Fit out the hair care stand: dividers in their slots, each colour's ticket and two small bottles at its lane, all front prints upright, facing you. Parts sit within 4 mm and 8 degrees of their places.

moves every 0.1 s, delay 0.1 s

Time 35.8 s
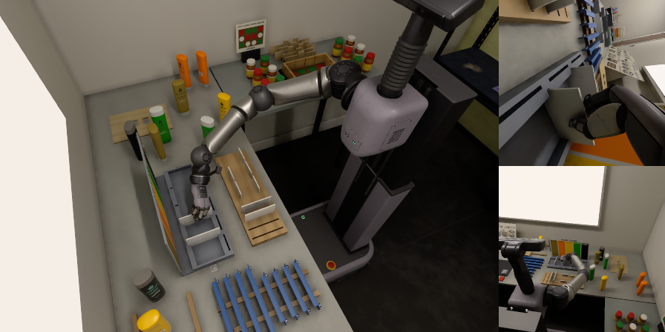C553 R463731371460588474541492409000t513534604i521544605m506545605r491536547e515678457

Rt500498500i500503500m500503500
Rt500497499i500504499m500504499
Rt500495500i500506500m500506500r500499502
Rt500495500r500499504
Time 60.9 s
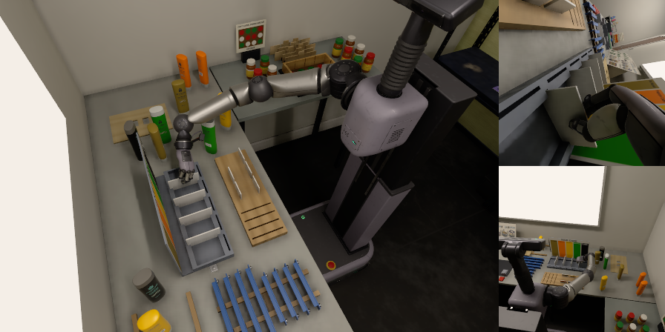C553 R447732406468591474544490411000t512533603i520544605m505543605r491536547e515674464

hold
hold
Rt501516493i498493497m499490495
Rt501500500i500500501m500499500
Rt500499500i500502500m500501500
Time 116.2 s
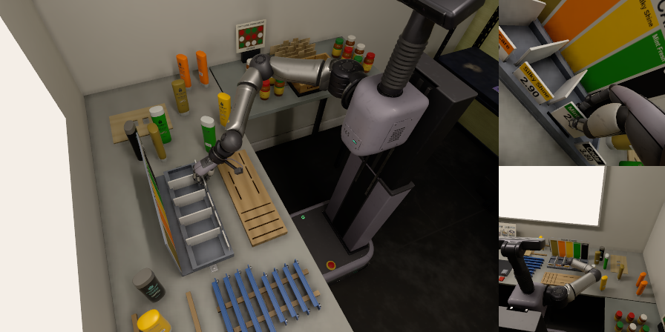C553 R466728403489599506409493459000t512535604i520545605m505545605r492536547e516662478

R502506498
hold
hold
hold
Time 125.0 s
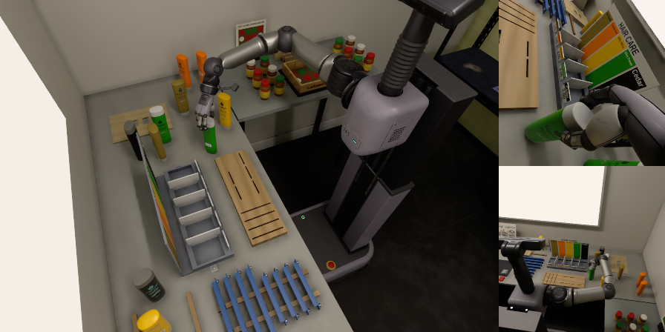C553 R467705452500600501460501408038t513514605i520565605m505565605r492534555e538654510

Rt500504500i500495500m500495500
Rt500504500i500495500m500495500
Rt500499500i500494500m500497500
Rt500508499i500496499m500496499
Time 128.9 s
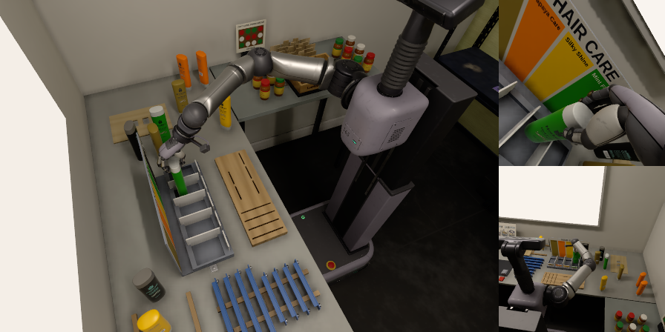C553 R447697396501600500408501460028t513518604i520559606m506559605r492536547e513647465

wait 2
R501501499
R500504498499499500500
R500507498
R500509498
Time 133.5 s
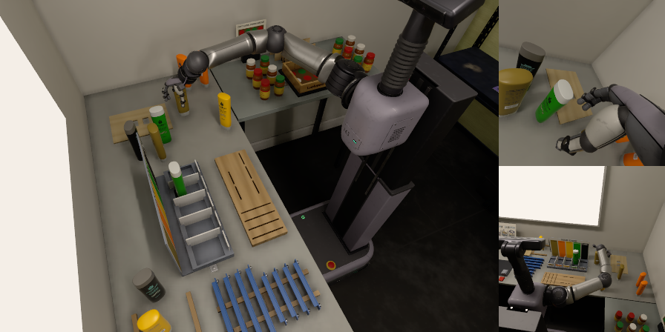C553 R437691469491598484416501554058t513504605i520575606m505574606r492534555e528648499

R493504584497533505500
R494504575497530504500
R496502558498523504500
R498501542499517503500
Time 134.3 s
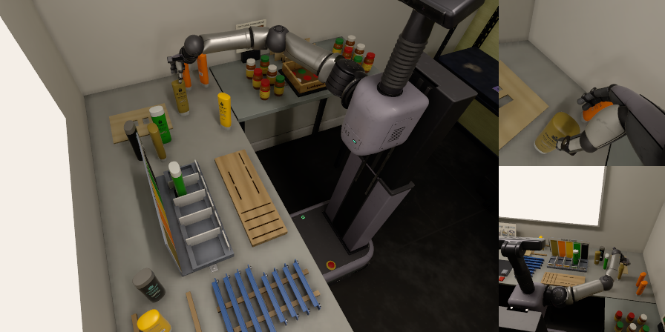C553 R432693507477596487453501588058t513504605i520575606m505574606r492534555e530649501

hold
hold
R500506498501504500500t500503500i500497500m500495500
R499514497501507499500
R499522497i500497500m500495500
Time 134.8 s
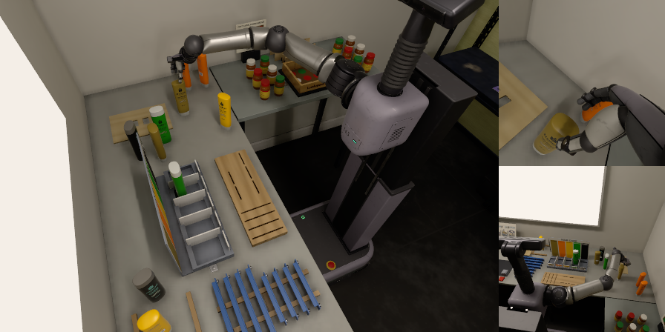C553 R432693507476596487454501589057t513504605i520574606m505574606r492534555e530649501

R500525497t500503500i500497500
R501525498501502500500t499503500i500497500
R501521499e497510498
R501514499t500503500m500498500
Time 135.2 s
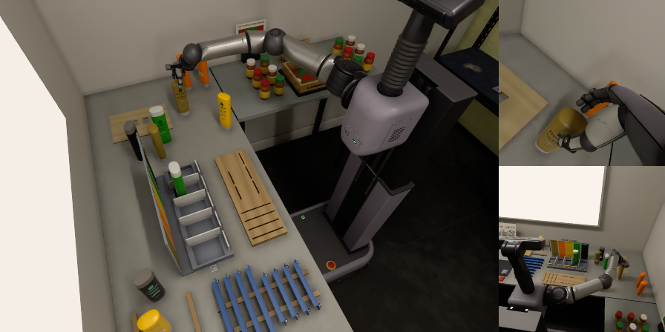C553 R432701506477597489459500591049t513508605i520570606m505569606r492534555e528651499

Rt501512499i499495500m500493499r500500498
R501503499t500503499i500499499m500498499r499500500
Rt500498500m500502500r500500501
Ri500502500r500500501
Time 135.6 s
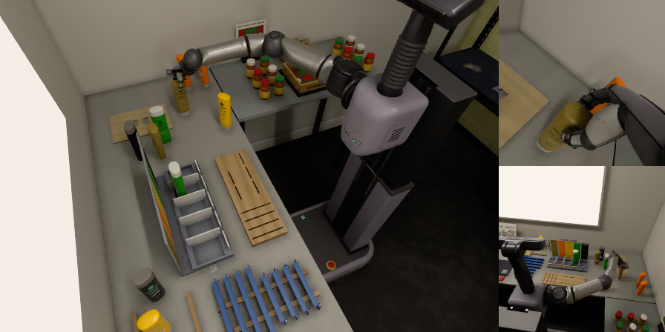C553 R432704506476597490459500591037t513515604i520567606m505564605r492534554e527653499

hold
Rt500505500i500495500m500495500
Ri500495500m500495500
Ri500495500m500495500
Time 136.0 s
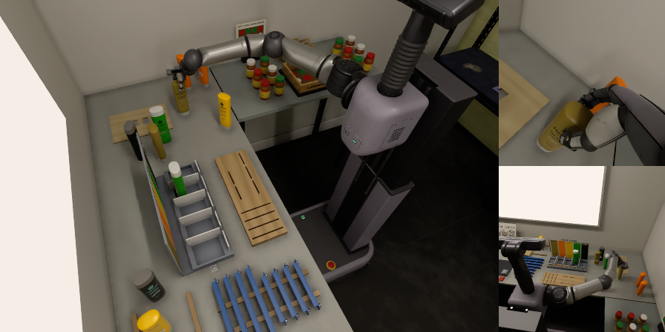C553 R432705506476597490459500591044t513511605i520568605m505567605r492534555e527653499

Rt500505500i500495500m500495500
Rt500504500i500495500m500495500
Rt500504500i500495500m500495500
Rt500505499i500498500m500497499
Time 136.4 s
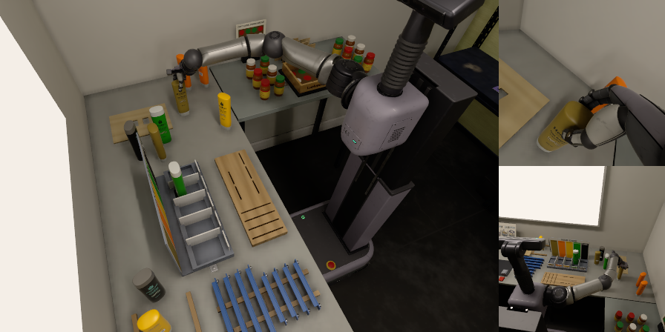C553 R432705506477597490459500591032t513517605i520561605m505561606r492534555e527653499

Rt501516496i499494498m500493497r500500498
Rt502526492i499489497m499489496
Rt503528490i499487496m499487495r500500497
R502497499t502528490i499486496m499485494
R502493500r500500498
R502486499m500485495r500500498
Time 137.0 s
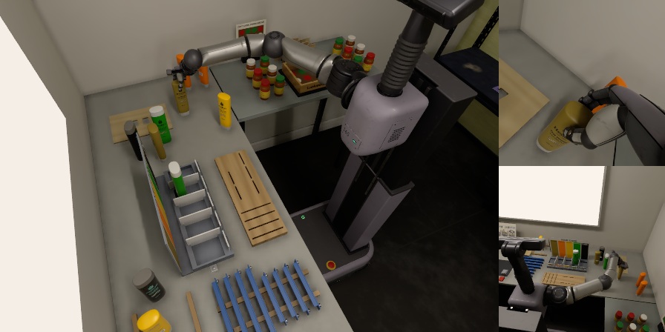C553 R432705506477597490459500591028t513520604i520560605m505560605r492534552e527653499

R502477496500499500500r500500498
R504468491500498500500
R509462481500495500500r500500498
R514459471500492500500
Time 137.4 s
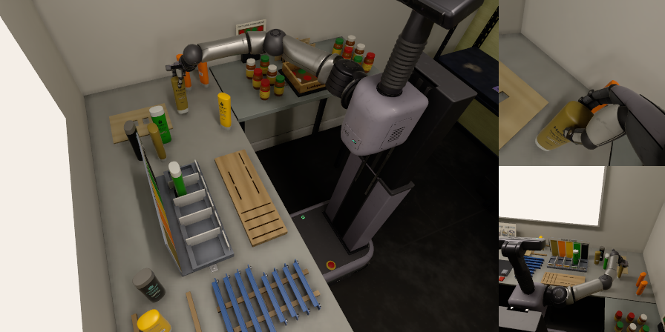C553 R432698505477597490458500591028t512520604i520559605m506560605r492534550e528651499

R520460458500488500500
R526463446500484500500t503527490m499485494r500501498
R531470433499481500500
R535476424500478500500
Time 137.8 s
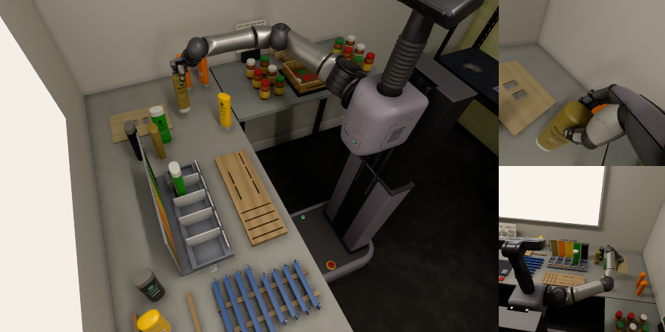C553 R438687493478597487447500585028t512520604i520559605m506560605r492534548e532648503

R537482418500476500500
R537484414500475500500i498486496r500501500e501499501
R535486412499475500500
R532487410499475500500
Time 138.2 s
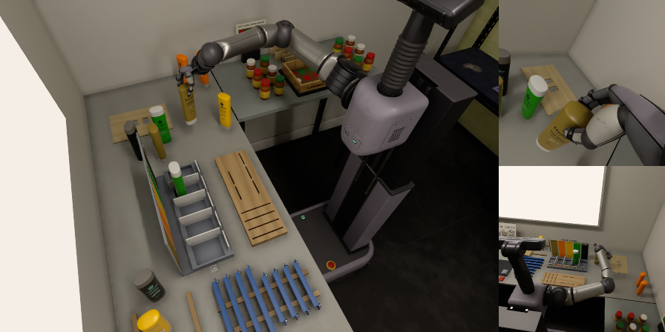C553 R449681468482597482428499569028t512520604i520559605m506560605r492535547e535647506

R527487408499475500500
R523487407500475500500
R519486407500475500500e474487466
R516487406500475500500
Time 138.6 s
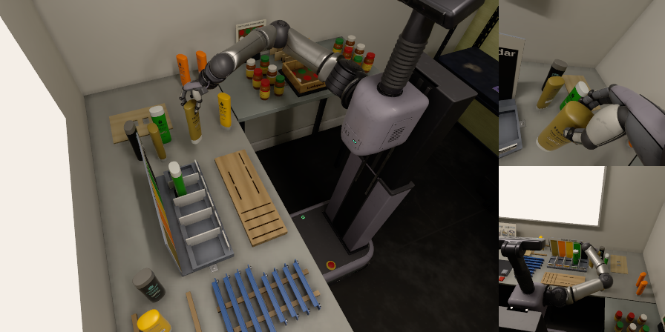C553 R457678440487597478412499548028t512520604i520559605m506560605r492536547e530644501

R513487406499474499500
R512487405499474499500
R511486405499475500500t504527490r500501499e476488446
R512486405500475500500e478490440
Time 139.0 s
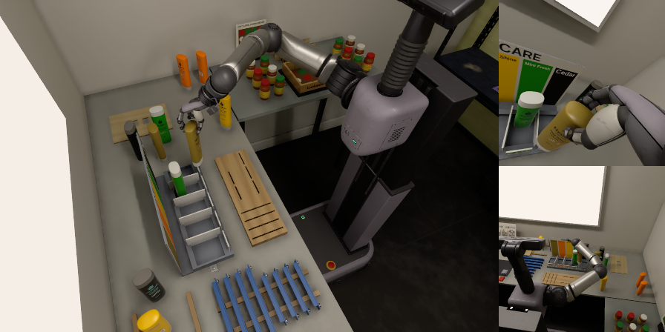C553 R461674412494597475403500523028t512520604i520559605m506560605r492536547e522640487

R512486405500475500500e481494437
R512487405500475500500
R511486405499475500500
R511488406499475501500
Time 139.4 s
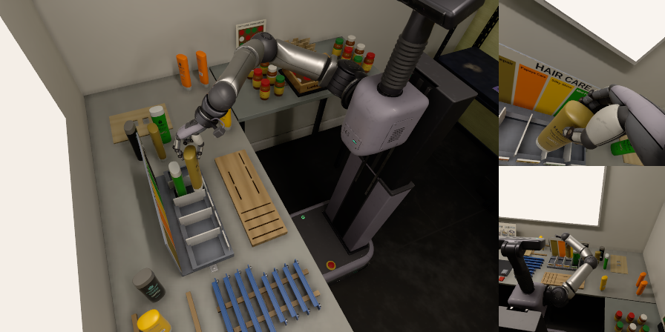C553 R465670383501597475400501497028t514520604i520560605m506560605r492537546e515637468

R511494411499477501500e500503429
R511502419499479501500e503509432
R509516431499482500500
R507530444499485500500
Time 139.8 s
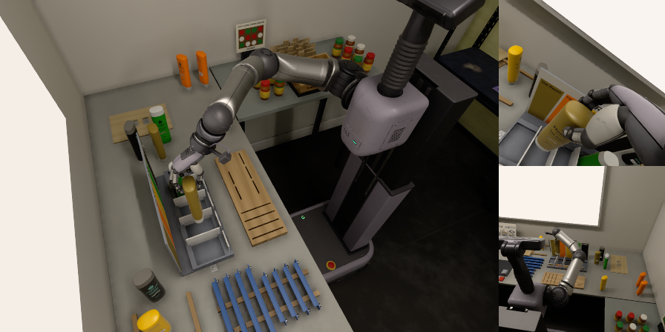C553 R468669356508597475404501473028t514520604i520560605m506560605r492537546e515637446

R505543460499489500500
R504551473499493501500
R503553485e499527489
R502550493e498525495
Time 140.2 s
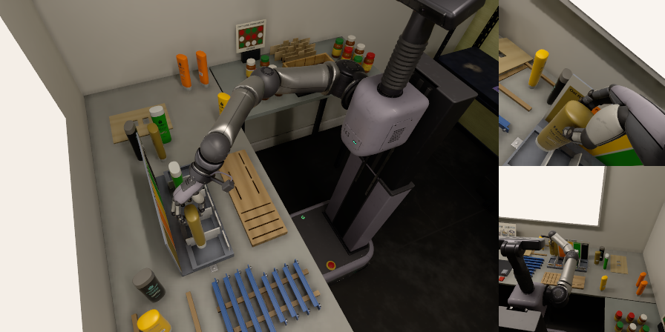C553 R469682343511596476408501461028t514520604i520560605m506560605r492537546e516643433

R502541498e498520499
R502529500e498515499
R502517500
hold
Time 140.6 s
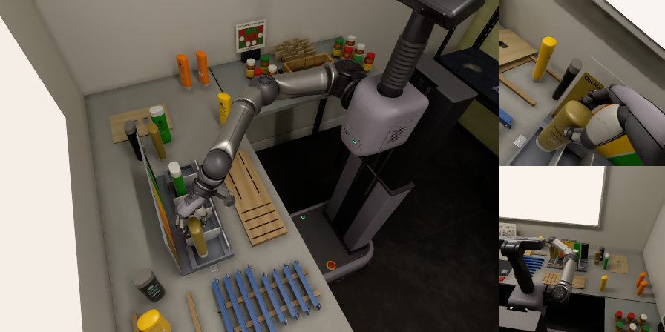C553 R470695342510596476408500461028t514520604i520560605m506560605r492537546e516650432

hold
hold
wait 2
R501501501
R500504501501500500500
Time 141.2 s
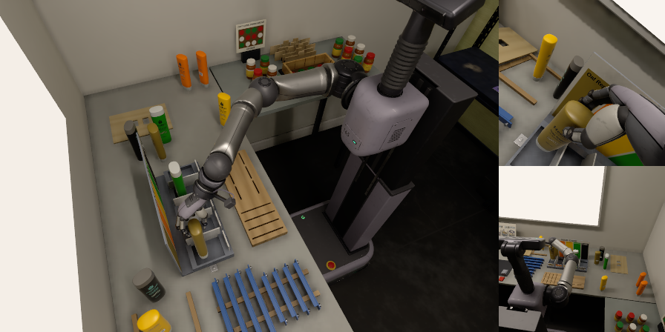C553 R470697342510596475408500461028t514520604i520560605m506560605r492537546e516651432

R499508501t502527490
R499509500501500501500
R499510500
R499509501
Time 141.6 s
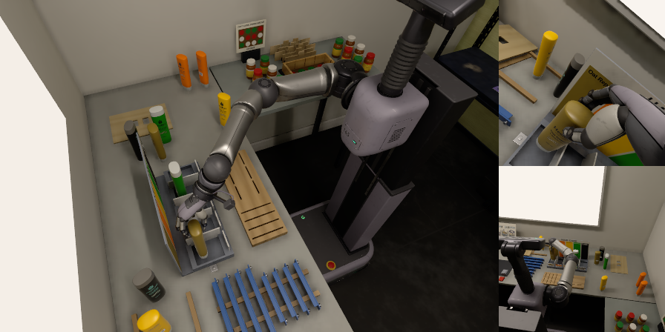C553 R469699342510597476408500461028t513520604i520560605m506560605r492537546e516652432

R500508501
R500506501
R501504500
hold
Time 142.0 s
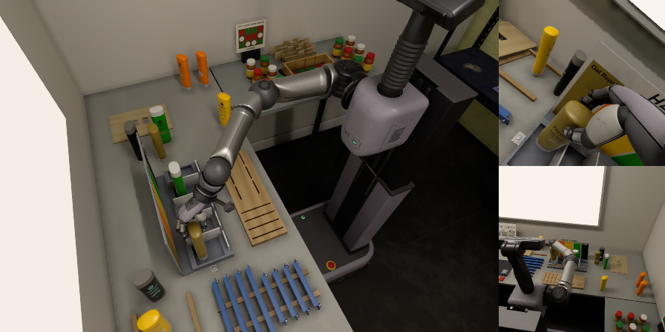C553 R469702342510597476408500461028t513520604i520560605m506560605r492537546e516653432

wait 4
R501500501
hold
hold
Rt501521494i499489497m499489496
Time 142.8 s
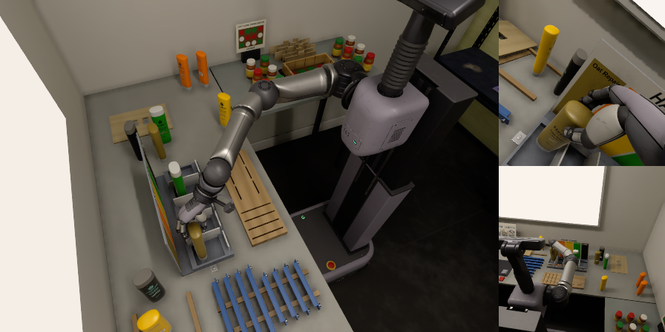C553 R469703342510597476408500461028t513520604i520560605m506560605r492537546e516653431

Rt500507499i499496499m500496499
Rt500499500i500501500m500501500
Rt500498500i500502500m500502500
Rt500498499i500503500m500503500
Rt500497500i500504500m500504500
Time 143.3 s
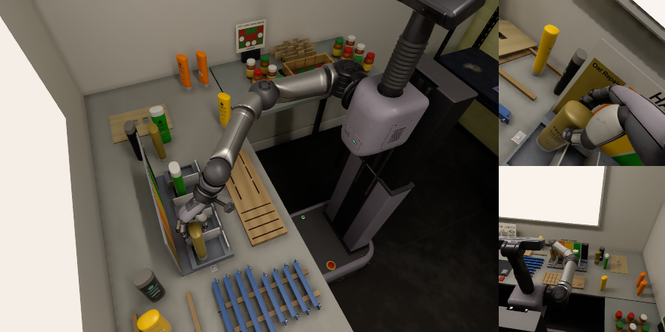C553 R469703342510597476408500461033t514516604i520562605m505562605r492537546e516653432

Rt500488500i500512500m500511500r500499504
Rt499487500i500512500m500511500r500497505
Rt499491500i500508500r500498506
Rr500499505
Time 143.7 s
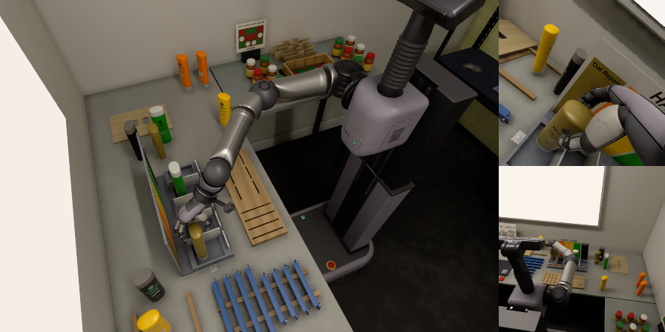C553 R469703342510597476408500461056t513505604i520574605m505573605r492534551e516653432

Rr500500504
hold
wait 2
R501497500
R501492500
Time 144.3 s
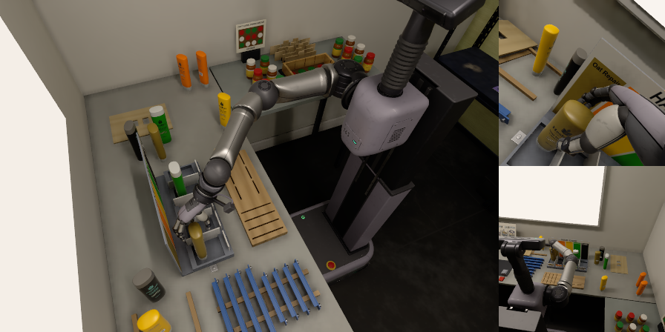C553 R469703342510597476408500461058t512504604i520574605m505574605r492534555e516653432

R501484500
R502472500
R504461501e500482504
R510456503e499479508
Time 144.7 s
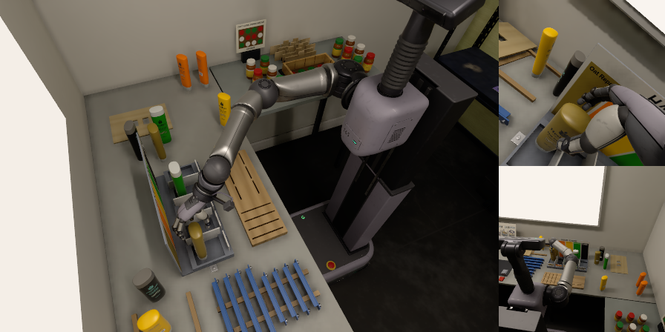C553 R469699342510597476408500461058t512504604i520574605m505574605r492534555e516652432

R517459506e498480515
R524471510e496484520
R528485512
R527497511
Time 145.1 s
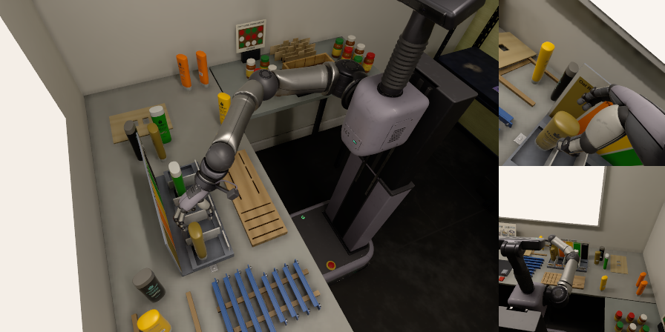C553 R472687344510597476408499461058t512504604i520574605m505574605r492534555e515646435

R523504509
R516505506
hold
hold
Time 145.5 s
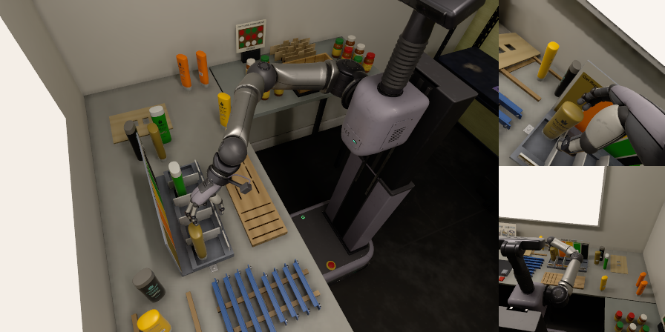C553 R479687347510597476408499461058t512504604i520574605m505574605r492534555e514644441

hold
hold
hold
B502506500
B505517500
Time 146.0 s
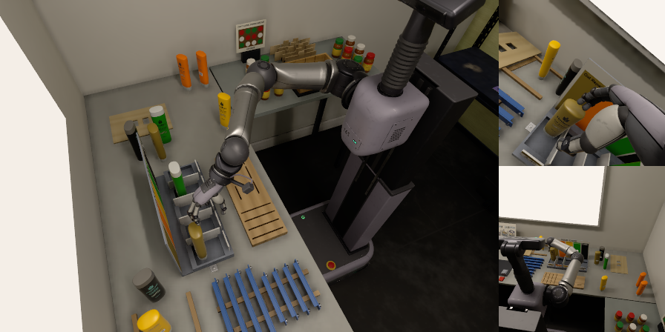C553 R480688347510597476408500461058t512504604i520574605m505574605r492534555e514644442

B508529500
B511540499
B514550499
B516558499
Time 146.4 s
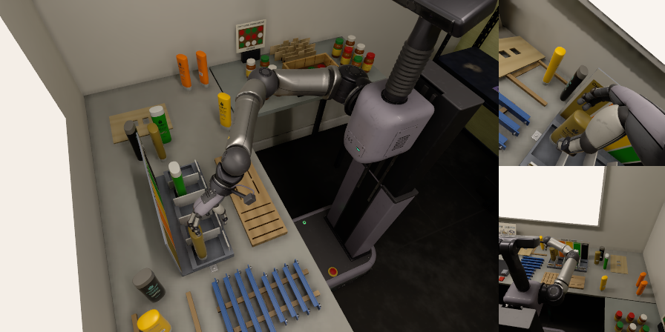C553 R482688334510597476408500461058t512504604i520574605m505574605r492534555e516644425

B517562500
B517565499
B518565499
B517563499
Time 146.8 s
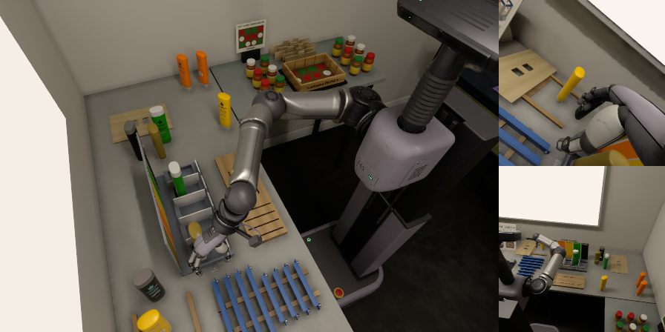C553 R485688311510597476408500461058t512504604i520574605m505574605r492534555e519644405

B516557500
B514550500
B512542499
B508531499
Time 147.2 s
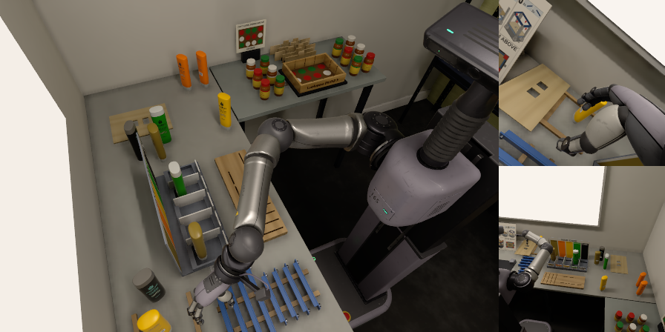C553 R489688283510597477408500461058t512504604i520574605m505574605r492534555e523644376

B505519500
B502508500
hold
hold
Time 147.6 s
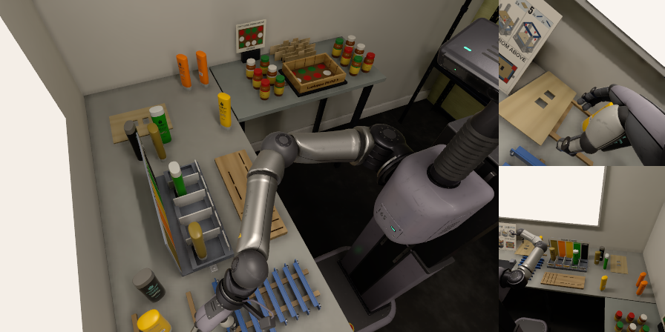C553 R490688276509597477408500461058t512504604i520574605m505574605r492534555e524644370

hold
hold
R501499499
R501495502500501500500
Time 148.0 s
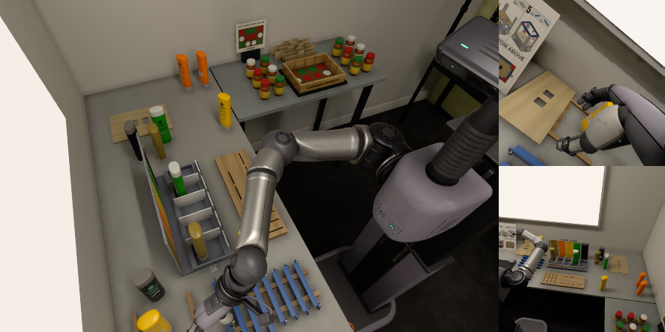C553 R489688277510597476408500461058t512504604i520574605m505574605r492534555e524644371

R501490508500503500500
R501485520500507500500
R501484534500512500500
R500487554500519500500e499489544
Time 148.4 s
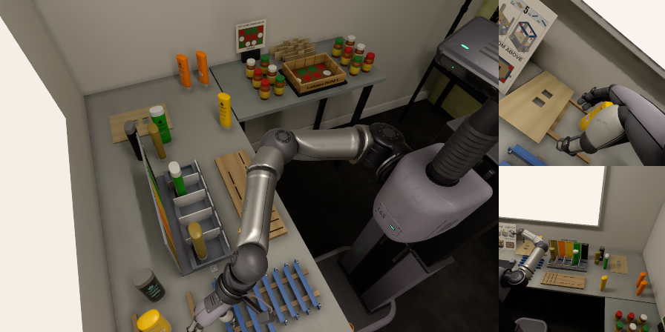C553 R489686279509597476407500464058t512504604i520574605m505574605r492534555e524642372

R500492570500524500500e501490555
R499497583500529500500e504494562
R499501589500531500500e508497565
R500504593501533500500e512501565
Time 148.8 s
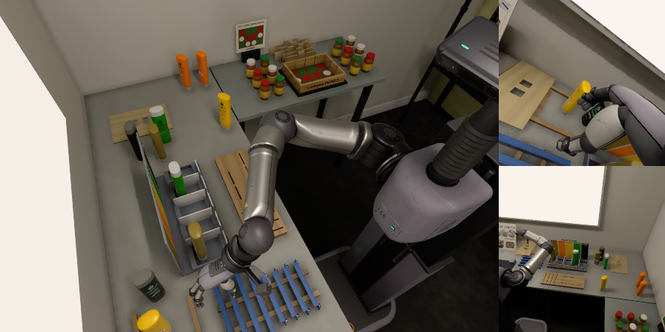C553 R488683297504597474401500485058t512504604i520574605m505574605r492534555e524639387

R500504593501533500500e516503564
R500505594501533500500e520505562
R500504593500533500500e523508558
R500505593500534500500
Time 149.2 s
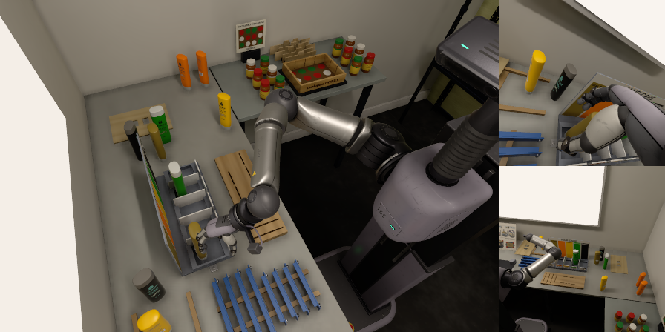C553 R487684329493597475403500524058t512504604i520574605m505574605r492534555e529640412

R500505593501534500500
R499505593501534499500
R499505593501533499500
R499505593501533499500
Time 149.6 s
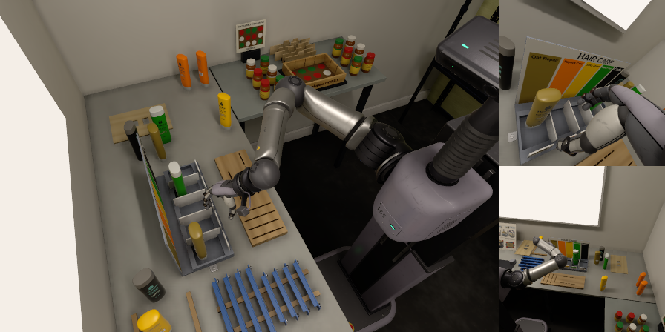C553 R486686354486596478415500552058t512504604i520574605m505574605r492534555e536643424

R500505593501533500500
R499504593501534500500
R499505592501534500500
R499505592500534500500
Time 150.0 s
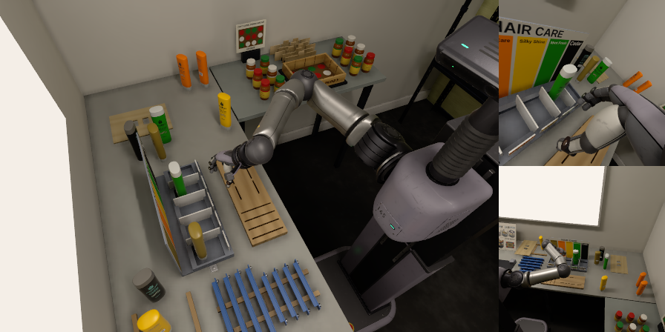C553 R485687387479597485441500581058t512504604i520574605m505574605r492534555e550649439

R499505592500533500500
R499505592500533500500
R499505592501533500500
R499505592501533500500
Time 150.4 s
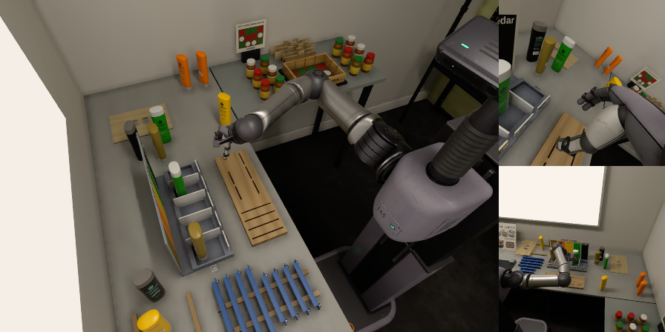C553 R484689412475597491469501595058t512504604i520574605m505574605r492534555e557653444

R498505592501533500500
R498505592501533500500
R498504592501533500500
R498504592501533500500
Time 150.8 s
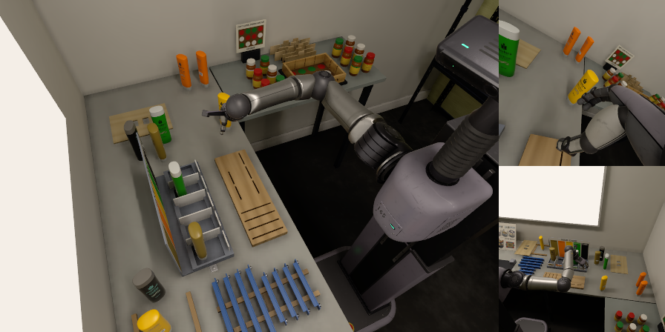C553 R483690441474597500503500600058t512504604i520574605m505574605r492534555e562656447

R498504590501533500500
R497503584501531500500
R498502574501527500500
R498501557501521501500
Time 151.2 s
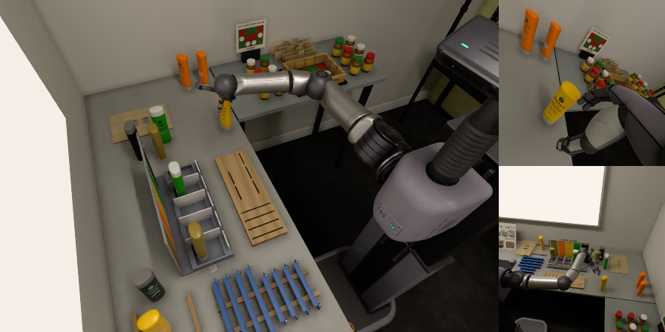C553 R482692469477597509538500593058t512504604i520574605m505574605r492534555e559654445

R499500541501515501500
R499499523501509501500
R500498511
hold
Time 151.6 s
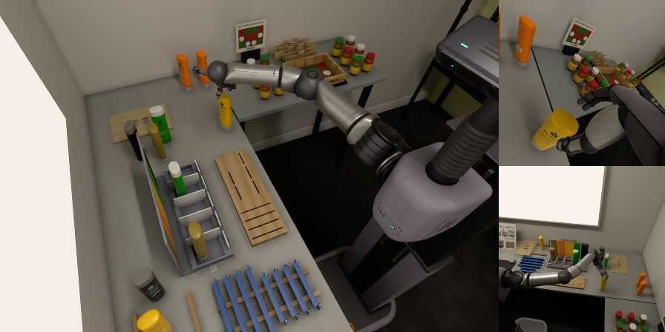C553 R481693485479597514555500583058t512504604i520574605m505574605r492534555e551651440

hold
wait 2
R500499499
R500500499t500504500i500495500m500496500
R500506499500496500500t500505500m500495500
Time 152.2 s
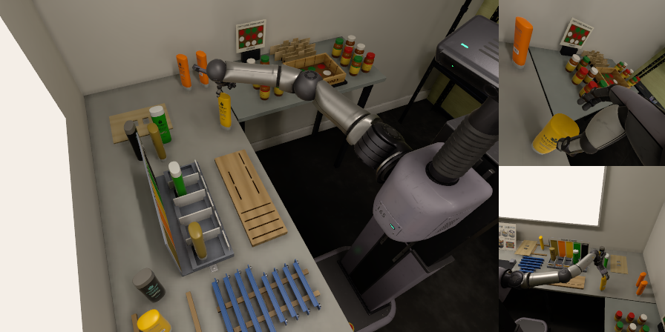C553 R481693486479597514556500583058t512504604i520574605m505574605r492534555e551651440

R500514499500492500500t500505500m500495500
R500521499500492500500m500498500
R500525499t501512499i499493500m500494499r500500499
R500525499t500504500i500497500m500497500r500499500
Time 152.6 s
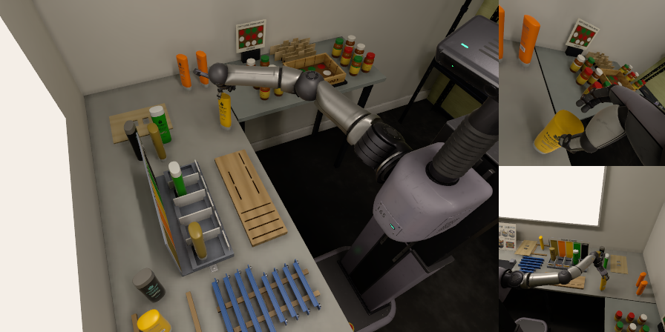C553 R481697486478597513551500586048t513509604i520569605m505569605r492534555e552652441

R501522499t500499500i500501500m500501500r500500501
R501515499r500500501
Rm500502500
hold
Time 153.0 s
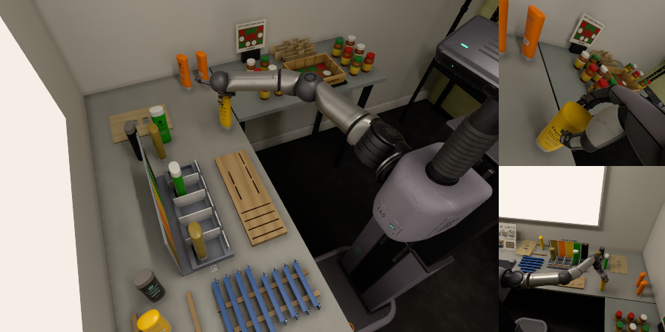C553 R480704486478597513550500587046t513510604i520569605m505569605r492534556e552653441

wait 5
R500498498
hold
hold
hold
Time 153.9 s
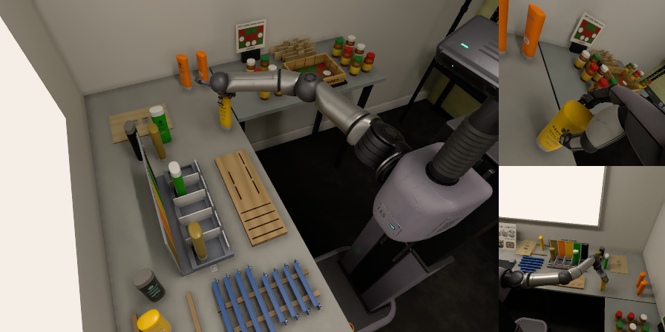C553 R480704486478597513550500587046t513510604i520569605m505569605r492534556e552653441

hold
Rt500506500i500495500m500495500
hold
Ri500495500m500495500
Rt500504500i500495500m500495500
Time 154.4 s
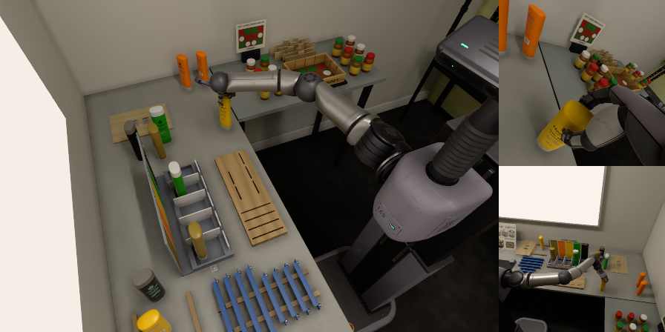C553 R480704486478597513550500587037t513515604i520565605m505564605r492534556e552653441

Rt500504500i500495500m500495500
Rt500504500i500495500m500495500
Ri500498500m500498500
Rt501515497i499494499m500494498r500500498
Rt502525492i499489497m499490496
Rt503528490i498487496m499488495r500500497
